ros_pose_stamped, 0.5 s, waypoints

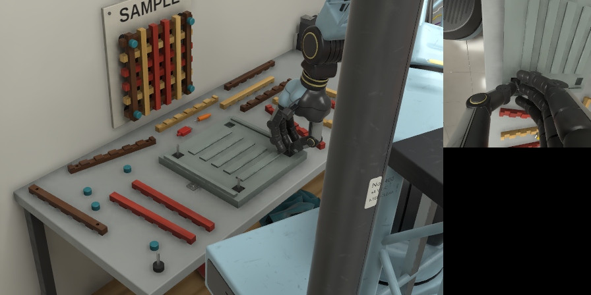R 588 -209 893, 19 8 -98, 90 38 21, 1, tips 0 -12 175, 30 7 176, 0 12 179, -30 7 176. Camera -377 513 1676, 73 -40 -56, -47 -88 2
pose: {position: {x: 0.5884, y: -0.2092, z: 0.8927}, orientation: {x: 0.550, y: 0.829, z: 0.088, w: 0.056}}
gripper: {position: 0.0010}
thumb: {thumb_x: 0.0000, thumb_y: -0.0123, thumb_z: 0.1753}
index: {index_x: 0.0303, index_y: 0.0072, index_z: 0.1762}
middle: {middle_x: 0.0000, middle_y: 0.0120, middle_z: 0.1786}
ring: {ring_x: -0.0303, ring_y: 0.0072, ring_z: 0.1762}

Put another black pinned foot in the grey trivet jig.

pose: {position: {x: 0.5882, y: -0.2093, z: 0.8923}, orientation: {x: 0.550, y: 0.829, z: 0.085, w: 0.053}}
gripper: {position: 0.0056}
thumb: {thumb_x: 0.0000, thumb_y: -0.0150, thumb_z: 0.1752}
index: {index_x: 0.0303, index_y: 0.0093, index_z: 0.1762}
middle: {middle_x: 0.0000, middle_y: 0.0149, middle_z: 0.1789}
ring: {ring_x: -0.0303, ring_y: 0.0092, ring_z: 0.1762}
